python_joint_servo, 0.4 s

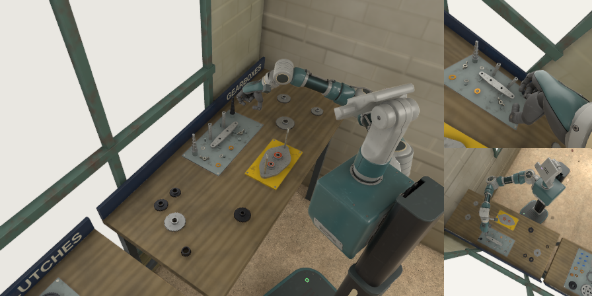R joints 74 43 -61 92 70 -69 21, 633 -103 168, -1 11 -99, 90 43 3, 18, tips 17 23 106, 17 69 108, 6 44 74, -9 40 65, -21 39 60. Torso joints 649. Base. Camera -183 626 1091, 55 -40 -73, -59 -81 0
arm.servo_j([1.288, 0.743, -1.069, 1.614, 1.222, -1.209, 0.375])
arm.gripper.move(0.018)
arm.move_thumb(0.017, 0.023, 0.106)
arm.move_index(0.017, 0.069, 0.108)
arm.move_middle(0.006, 0.044, 0.074)
arm.move_ring(-0.009, 0.040, 0.065)
arm.move_little(-0.021, 0.039, 0.060)
torso.move(0.649)
base.move(0.000, 0.000, 0.000)

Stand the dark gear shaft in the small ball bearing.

arm.servo_j([1.334, 0.554, -1.092, 1.173, 1.159, -1.103, 0.353])
arm.gripper.move(0.016)
arm.move_thumb(0.016, 0.025, 0.106)
arm.move_index(0.018, 0.065, 0.107)
arm.move_middle(0.006, 0.044, 0.073)
arm.move_ring(-0.010, 0.040, 0.065)
arm.move_little(-0.021, 0.039, 0.059)
